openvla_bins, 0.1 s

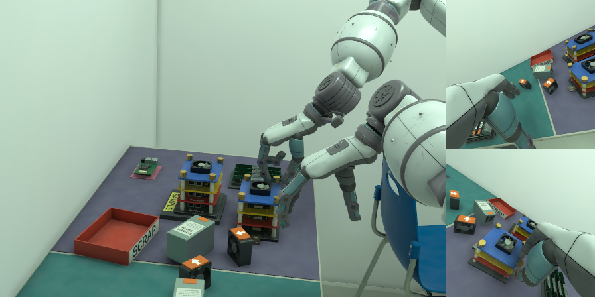R 132 68 1444, -10 93 36, -99 -14 8, 11, tips 21 36 153, 23 80 155, 9 54 93. L 187 128 1129, -5 93 36, 99 0 16, 119, tips 22 14 152, 30 -130 154, 6 -130 154. Camera 695, 5 -93 -36

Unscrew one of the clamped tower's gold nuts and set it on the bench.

128 127 128 128 128 128 12 128 128 128 128 128 128 128 128 128 128 128 128 128 128 128 255 128 128 128 128 128 128 128 128 128
